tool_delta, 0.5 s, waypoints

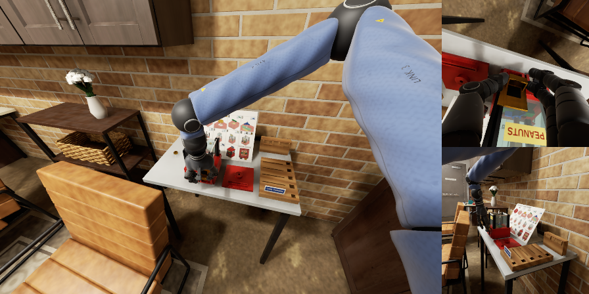R -83 517 454, 1 97 25, -100 1 -1, 35, tips 0 -24 179, 15 36 178, -15 31 180. Base. Head 4 37. Camera 586, 0 60 80, 100 1 0

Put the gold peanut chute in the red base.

R498499505499500500485t500510497i500500500m500487497 B500500501
